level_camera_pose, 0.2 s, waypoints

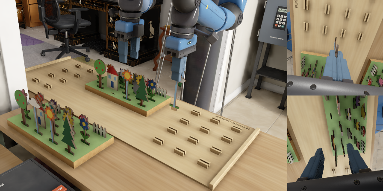R -32 328 934, 0 100 0, 58 0 81, 50. L 120 333 799, 0 100 0, -62 0 -78, 3. Base. Camera 516, 2 45 89, 100 -5 0
R492582483500600500558500581050 L530583450500600500438500422003 B500500500

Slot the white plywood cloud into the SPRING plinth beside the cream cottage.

R486582490500600500559500581050 L517583455500600500438500422000
